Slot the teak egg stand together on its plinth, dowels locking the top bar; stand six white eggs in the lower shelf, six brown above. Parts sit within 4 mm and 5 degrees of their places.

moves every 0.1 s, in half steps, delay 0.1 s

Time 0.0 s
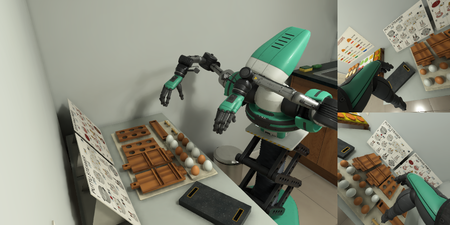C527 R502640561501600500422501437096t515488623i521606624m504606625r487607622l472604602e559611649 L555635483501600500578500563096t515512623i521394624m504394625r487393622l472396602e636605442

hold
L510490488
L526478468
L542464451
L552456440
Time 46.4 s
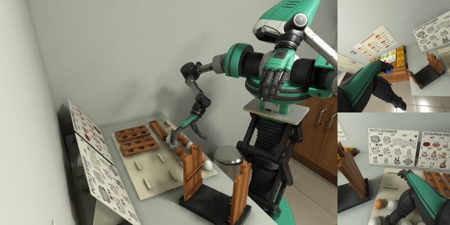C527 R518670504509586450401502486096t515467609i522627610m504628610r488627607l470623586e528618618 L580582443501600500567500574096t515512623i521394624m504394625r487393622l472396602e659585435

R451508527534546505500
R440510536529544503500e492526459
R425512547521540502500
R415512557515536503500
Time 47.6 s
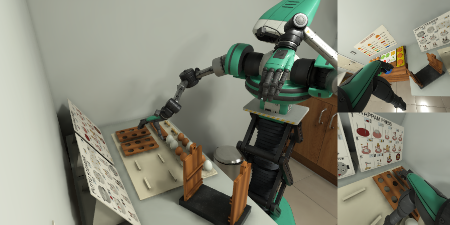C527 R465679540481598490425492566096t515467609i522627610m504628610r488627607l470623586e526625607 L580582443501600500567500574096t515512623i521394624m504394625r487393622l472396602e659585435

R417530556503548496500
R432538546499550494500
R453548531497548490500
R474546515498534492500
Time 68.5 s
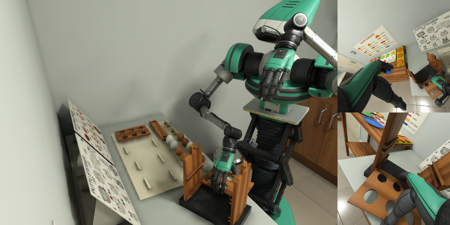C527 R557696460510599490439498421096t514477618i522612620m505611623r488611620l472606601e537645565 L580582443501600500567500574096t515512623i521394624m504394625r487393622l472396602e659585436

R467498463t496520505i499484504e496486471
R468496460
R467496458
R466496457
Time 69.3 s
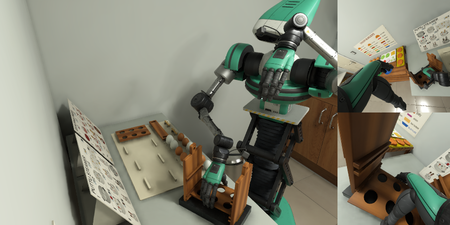C527 R543697442510599490440498420096t514477618i521612620m505611623r488611620l472606601e539641552 L580582443501600500567500574096t515512623i521394624m504394625r487393622l472396602e659585436

R486496482
Rt497520505m500489502
R500496500
hold
hold
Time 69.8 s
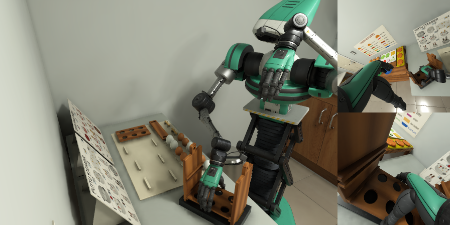C527 R540697439509599490440498420096t515477618i521612620m504611623r488611620l472606601e540640548 L580582443501600500567500574096t515512623i521394624m504394625r487393622l472396602e659585436

R499498498
R498498496t500516505i500488504m501492501r500492503
Rt499505502i500496502m500497501r500497501
Rt499499500i500501500m500501500r500501500
R500498500t499499499i500501499m500501499r500501499l500501499
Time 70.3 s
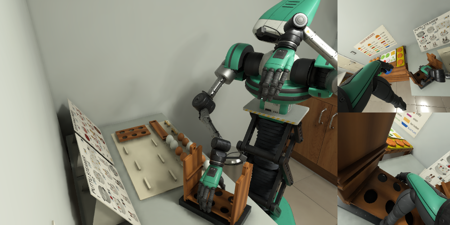C527 R540697438509599490440498420096t516477618i521614620m504612623r488612619l472606601e540639548 L580582443501600500567500574096t515512623i521394624m504394625r487393622l472396602e659585436

Rt499498498i500501498m500501498r500501499l500503498
Rt500498498i500502498m500502498r500502498
Rt502496496i500506496m500507495r500506495l500507495
Rt499493495i500511493m500510493r500511491l499511491
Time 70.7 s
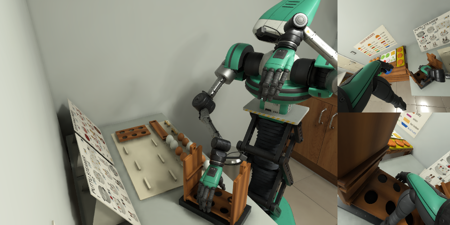C527 R540696438509599490440497420096t515473615i521616617m504615621r488615618l472609599e540639548 L580582443501600500567500574096t515512623i521394624m504394625r487393622l472396602e659585436

Rt499495496i500508494m500509492
Ri500504497m500505495r500506495
R500498500l499504496
R500480500m500501500
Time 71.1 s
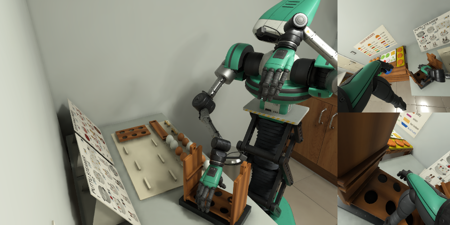C527 R540696438509599490440497420096t515468611i521625611m504625612r488625609l471618591e540639548 L580582443501600500567500574096t515512623i521394624m504394625r487393622l472396602e659585435

R501458502
R501444502e482480500
R501442502e481478498
R500450500
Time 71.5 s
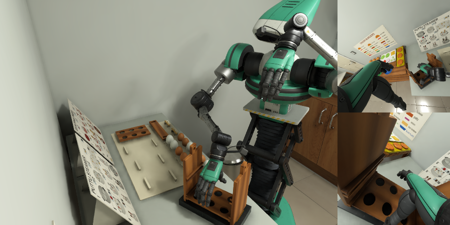C527 R540688438509599490440497420096t515468611i521625611m504626613r488626609l470621588e538637548 L580582443501600500567500574096t515512623i521394624m504394625r487393622l472396602e659585435

R500464500
R500480500
hold
hold
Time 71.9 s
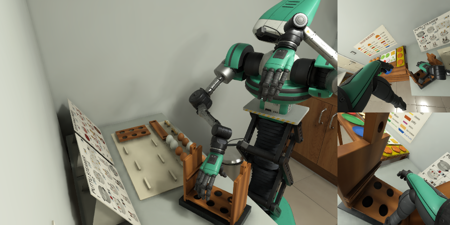C527 R540681439509599490440497420096t515468611i521625611m504626613r488626609l470621588e536635548 L580582443501600500567500574096t515512623i521394624m504394625r487393622l472396602e659585435

hold
R503520501
R504542503
R505554504
R503552505
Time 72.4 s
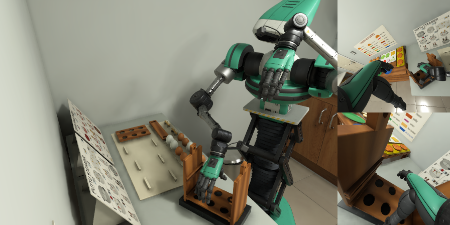C527 R541689439509599490440498420096t515468611i521625611m504625613r488626609l470621588e538637548 L580582443501600500567500574096t515512623i521394624m504394625r487393622l472396602e659585436

R502546504
R500542504
R502534504
R505524504
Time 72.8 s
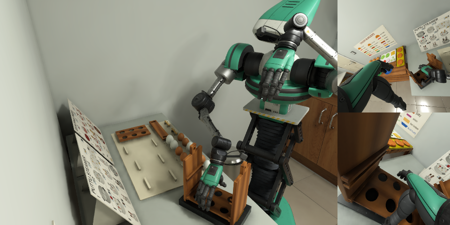C527 R541697440509599490440498420096t515468611i521625611m504625613r488626609l470621588e540640549 L580582443501600500567500574096t515512623i521394624m504394625r487393622l472396602e659585436

R505512506
R506504508
hold
hold
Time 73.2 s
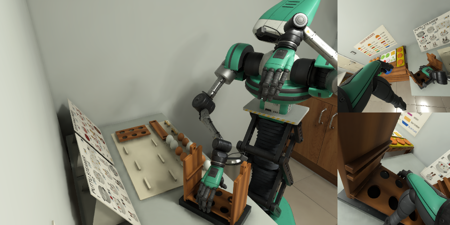C527 R542699441509599490440497420096t515468611i521625611m504625613r488626609l470621588e540641550 L580582443501600500567500574096t515512623i521394624m504394625r487393622l472396602e659585436

R496496497
R494490492
R494472492
R496458493e486482491
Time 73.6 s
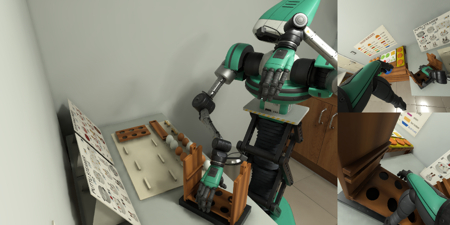C527 R541698440509599490440497420096t515468611i521625611m504625613r488626609l470621588e540641550 L580582443501600500567500574096t515512623i521394624m504394625r487393622l472396602e659585436

R497444495
R495438496
R496442497
R496452497
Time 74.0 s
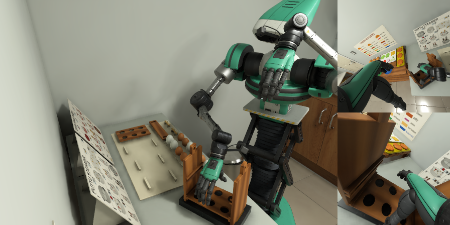C527 R540686439509599490440497420096t515468611i521625611m504625613r488626609l470621588e538637549 L580582443501600500567500574096t515512623i521394624m504394625r487393622l472396602e659585435

R499474498
R500490500
R502498499
hold
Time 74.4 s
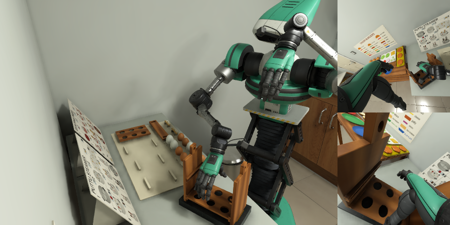C527 R540682439509599490440498420096t515468611i521625611m504625613r488626609l470621588e536635548 L580582443501600500567500574096t515512623i521394624m504394625r487393622l472396602e659585435

Rt500501500
Rt500502502i500497503m500499501r500499501
Rt501508506i501492507m501494504r499480506l501494506
Rt501513509i502487510m502488509r500435498l503463518
Rt497517509i502486509m502488509r502423472l507428503
